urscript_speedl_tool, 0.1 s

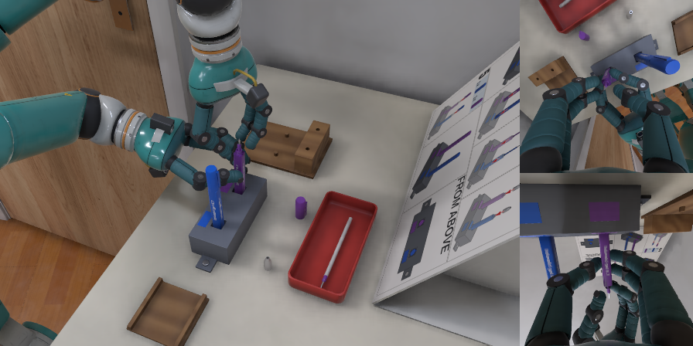R -52 557 543, 93 25 -27, 28 0 96, 8, tips 0 -13 145, 12 12 146, -12 11 146. L -50 506 546, 8 100 -2, -81 5 -59, 19, tips 0 18 145, 12 -18 147, -12 -17 146. Camera 638, -2 72 69, 100 3 0

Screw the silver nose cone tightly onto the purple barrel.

speedl(in_tool([0.000, 0.000, 0.000, 0.00, 0.00, 0.00]), a=5) # right
rq_move(255) # right
set_thumb([0.000, 0.000, 0.000]) # right
set_index([0.000, 0.000, 0.000]) # right
set_middle([0.000, 0.000, 0.000]) # right
speedl(in_tool([0.001, -0.003, -0.038, 0.00, 0.00, 0.00]), a=5) # left
rq_move(215) # left
set_thumb([0.000, 0.000, 0.000]) # left
set_index([0.000, 0.000, 0.000]) # left
set_middle([0.000, 0.000, 0.000]) # left
